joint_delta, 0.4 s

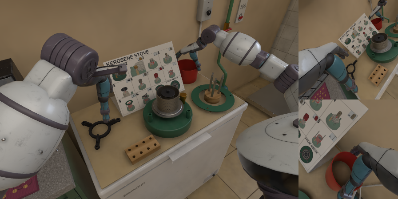R joints 121 50 -69 75 84 -68 -3, 935 -356 102, 0 0 -100, 90 43 0, 119, tips 22 -27 144, 30 138 149, 6 135 153. L joints 149 65 -72 119 95 -89 38, 613 240 325, 0 0 -100, -94 34 0, 118, tips 21 12 152, 34 -127 155, 9 -127 155. Torso joints 273. Camera 143 308 720, 68 -33 -66, -48 -88 -5

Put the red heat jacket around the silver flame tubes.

R515495506494502480500500t500524508i500481506m500493500 L500501500501500500500499t500500499i500500500m500500500
